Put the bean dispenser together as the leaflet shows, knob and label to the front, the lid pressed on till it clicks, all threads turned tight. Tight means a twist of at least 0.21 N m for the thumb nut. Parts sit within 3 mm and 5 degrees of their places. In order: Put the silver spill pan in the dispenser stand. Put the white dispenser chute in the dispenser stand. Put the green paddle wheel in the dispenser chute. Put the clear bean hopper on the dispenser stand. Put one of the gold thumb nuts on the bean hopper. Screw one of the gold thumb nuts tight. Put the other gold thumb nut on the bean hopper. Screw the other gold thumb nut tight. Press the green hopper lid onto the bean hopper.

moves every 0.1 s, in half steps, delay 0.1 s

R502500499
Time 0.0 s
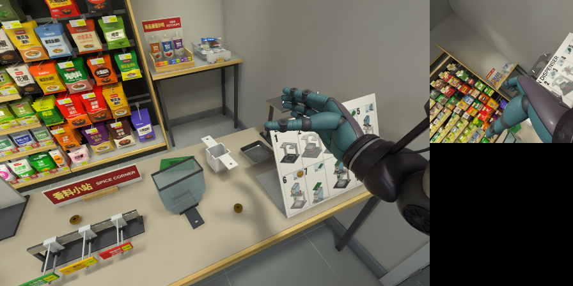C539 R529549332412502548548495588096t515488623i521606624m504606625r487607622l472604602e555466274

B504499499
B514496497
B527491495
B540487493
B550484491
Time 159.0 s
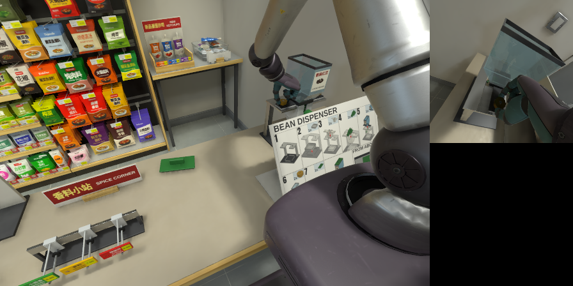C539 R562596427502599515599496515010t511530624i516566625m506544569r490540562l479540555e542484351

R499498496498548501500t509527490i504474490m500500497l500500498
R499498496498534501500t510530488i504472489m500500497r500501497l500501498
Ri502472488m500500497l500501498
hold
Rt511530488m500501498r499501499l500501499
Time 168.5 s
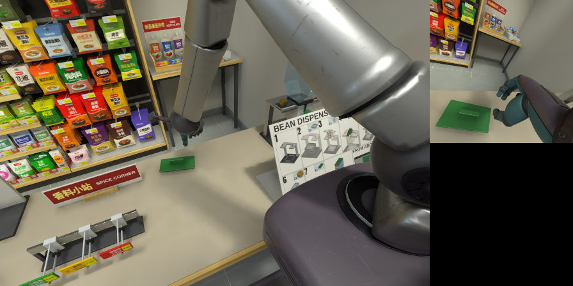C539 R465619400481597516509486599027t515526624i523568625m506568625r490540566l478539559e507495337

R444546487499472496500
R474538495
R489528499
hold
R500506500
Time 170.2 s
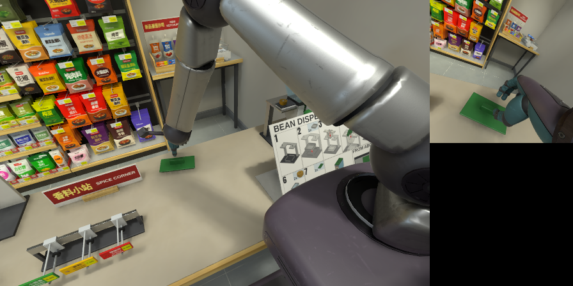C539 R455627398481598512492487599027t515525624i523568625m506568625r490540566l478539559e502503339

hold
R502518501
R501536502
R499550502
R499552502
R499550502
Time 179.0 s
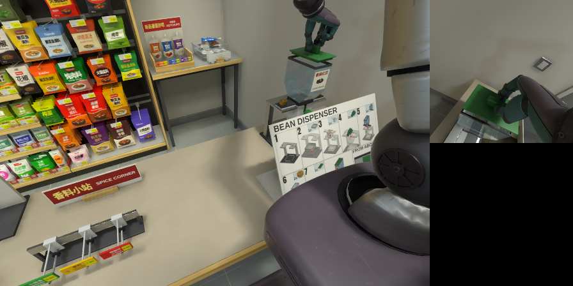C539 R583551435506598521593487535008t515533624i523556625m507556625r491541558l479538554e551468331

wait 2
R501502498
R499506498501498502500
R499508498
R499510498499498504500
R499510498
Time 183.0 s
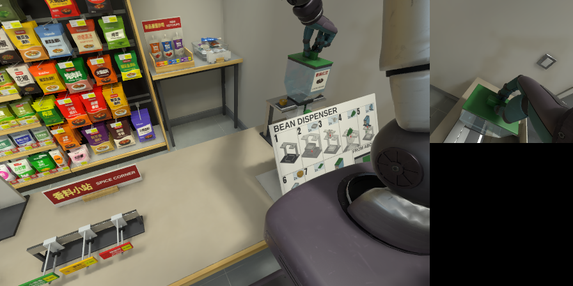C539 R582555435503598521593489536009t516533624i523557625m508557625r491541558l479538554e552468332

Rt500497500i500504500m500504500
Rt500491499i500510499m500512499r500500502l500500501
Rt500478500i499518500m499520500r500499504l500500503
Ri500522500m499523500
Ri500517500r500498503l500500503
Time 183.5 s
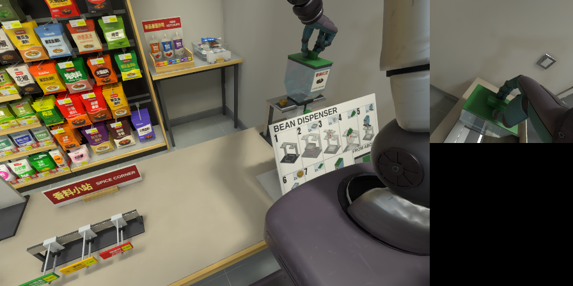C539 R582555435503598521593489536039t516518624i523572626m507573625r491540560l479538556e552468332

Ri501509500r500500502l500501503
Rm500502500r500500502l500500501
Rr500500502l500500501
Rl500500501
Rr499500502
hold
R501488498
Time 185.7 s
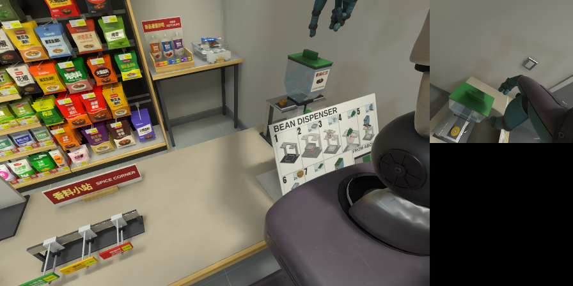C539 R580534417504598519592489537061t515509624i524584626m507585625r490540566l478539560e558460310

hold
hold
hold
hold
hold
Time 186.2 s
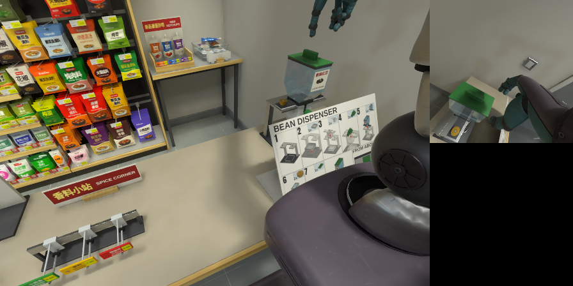C539 R580534417504598519593490537061t515509624i524584626m507585625r490540566l478539560e558460310

done
